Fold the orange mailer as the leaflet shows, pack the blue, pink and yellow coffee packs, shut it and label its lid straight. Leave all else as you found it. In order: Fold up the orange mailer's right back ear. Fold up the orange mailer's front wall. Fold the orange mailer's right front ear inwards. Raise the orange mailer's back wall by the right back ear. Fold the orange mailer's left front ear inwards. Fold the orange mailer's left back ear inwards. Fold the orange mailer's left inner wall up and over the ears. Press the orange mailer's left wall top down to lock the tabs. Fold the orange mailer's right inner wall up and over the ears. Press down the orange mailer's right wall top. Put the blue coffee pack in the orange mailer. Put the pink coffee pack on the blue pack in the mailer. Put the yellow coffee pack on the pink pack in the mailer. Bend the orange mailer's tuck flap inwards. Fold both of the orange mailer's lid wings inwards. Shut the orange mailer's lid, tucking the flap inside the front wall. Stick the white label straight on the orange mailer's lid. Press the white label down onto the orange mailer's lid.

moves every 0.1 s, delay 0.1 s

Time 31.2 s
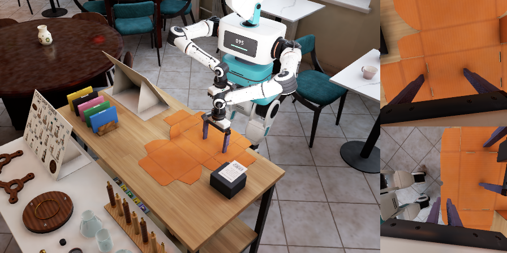C540 R544772598502600501420502440020e484681641 L533787550495600495433500574127e605690545

R516547510
R505536504500500499500
R501518501
R499508499
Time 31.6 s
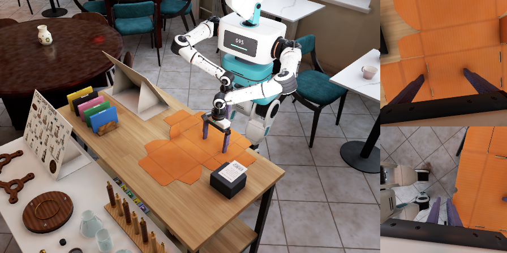C540 R551787602503600502426503432020e489692636 L533787550495600495433500574127e605689545

R499505499
R499503499
hold
hold
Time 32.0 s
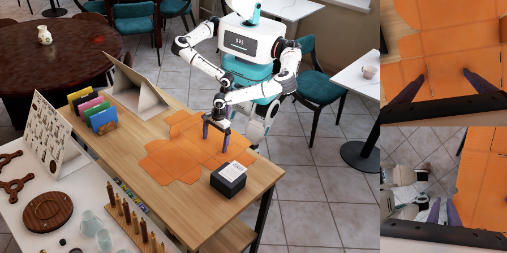C540 R551789602503600502426503433020e489692636 L533787550495600495433500574127e605689545

hold
hold
R499500499
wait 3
R497500498
R495500496
R494500494
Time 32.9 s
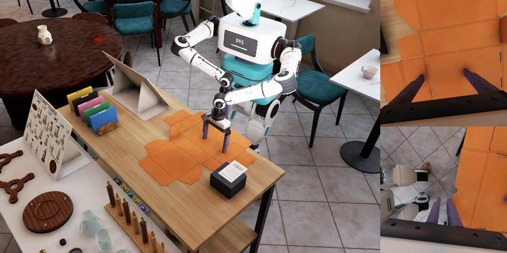C540 R551788602503600502426503433020e489692636 L533787550495600495433500574127e605689545

R494500494
R494498495
R494494495
R495491495499500501500
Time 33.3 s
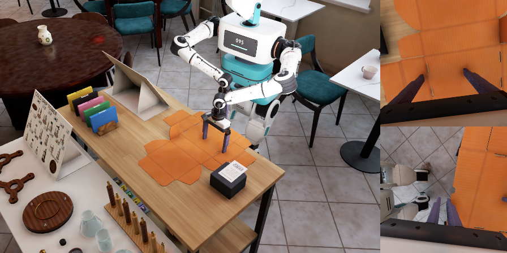C540 R549787601504600503426505433019e488692637 L533787550495600495433500574128e605689545

R495489494498500502500
R495487493497500503500
R494485492497500503500
R492485491497500503500
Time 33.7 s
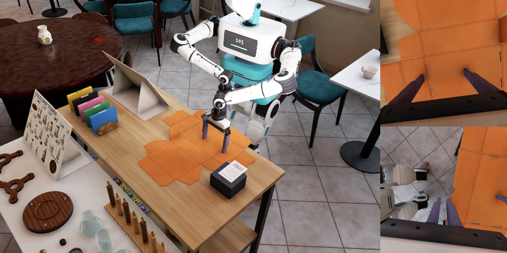C540 R548783600502600501426502432019e488689637 L533787550494600495433500574128e605689545

R493487492496500503500e502485500
R502497500498500501500 L503512500
R511508508501500499500
R511518509502500497500
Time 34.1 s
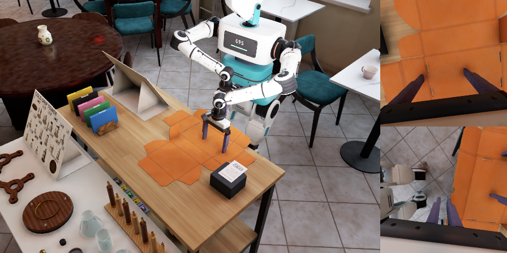C540 R548780600500600499426499432020e488685637 L533787550494600495433500574128e605690545

R505524505502500497500
R497518498502500498500
R493507494
R493496493
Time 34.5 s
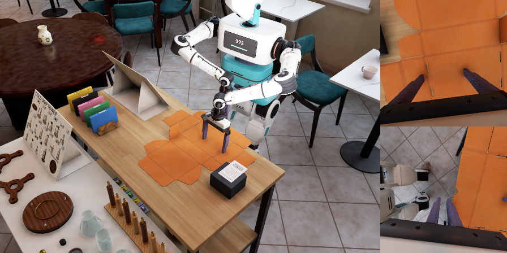C540 R550787601503600502427504432020e489691636 L533787550495600495433500574128e605690545

R494488494499500500500
R493484493496500504500
R492483492493501507500
R490483491491501509500
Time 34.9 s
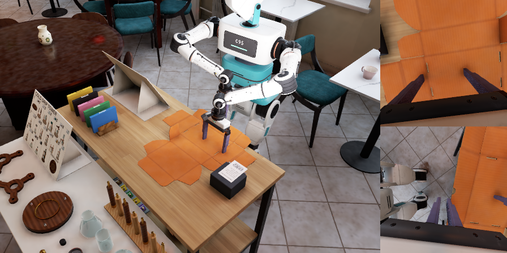C540 R548782599500600499427499432019e488689637 L533787550494600494432500574128e605690545

R489484489491500510500e509477496
R487487490491500510500
R485490490492500509500
R477494492495500505500
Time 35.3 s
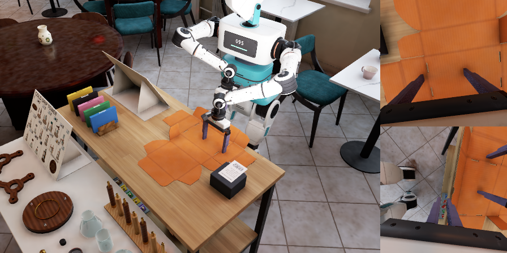C540 R544776596486598486428481434019e491680635 L533787550494600494432500574128e605690545

R469498494
R464503495500501501500
R466507495
R471509491501501500500
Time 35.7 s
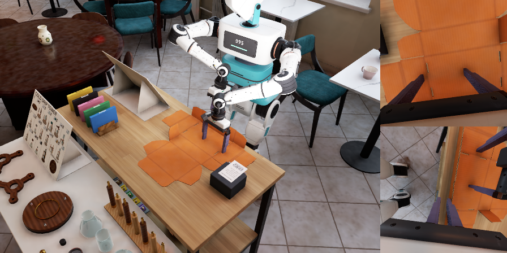C540 R533775594484597483429477434019e486678640 L533787550494600494432500573128e605690545

R475510488503501499500
R480511488504501498500
R486510492504501497500
R498502502504501497500e499499501
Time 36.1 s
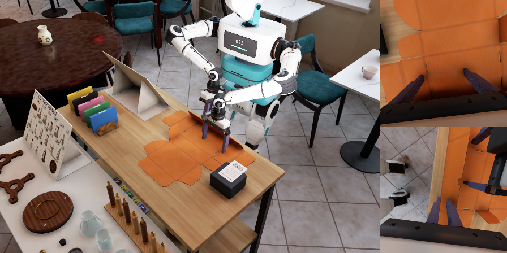C540 R524778589487598487428482433019e482681643 L533787550494600494432500573128e605690545

R511493511504501497500
R526492513504500496500
R535496514505500494500
R531502526507500493500
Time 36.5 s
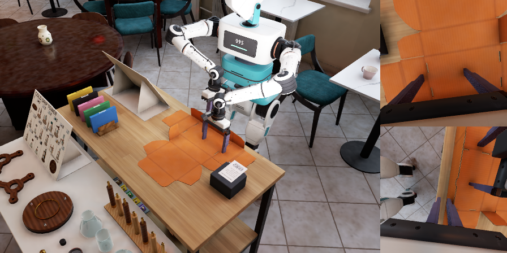C540 R532776594493599492427490433020e482680643 L533787550494600494432500573128e605690545

R519506541507500494540e491503508
R502505547504500496540e483498518
R490502544501500498540e479495525
R483501534500500499540e480495526
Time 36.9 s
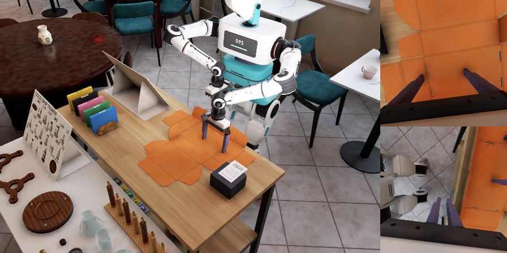C540 R537777611500600499426500432022e479681646 L533787550494600494432500573128e604690545

R481501524501500500538
R483501517
R486501512
R490501507
